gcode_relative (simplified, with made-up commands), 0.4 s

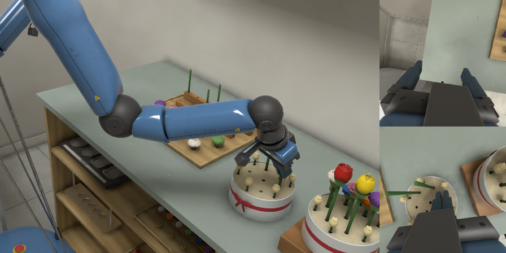R 490 -618 131, 49 -9 -86, -18 -98 0, 6. L 400 238 194, 41 3 -91, -2 -100 -4, 94. Base. Camera -297 -1005 739, 63 58 -52, 71 -70 8

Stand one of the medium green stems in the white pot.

T1 G91 G1 X0.0 Y0.1 Z0.4 A0.1 B0.2 C0.0 S16.7
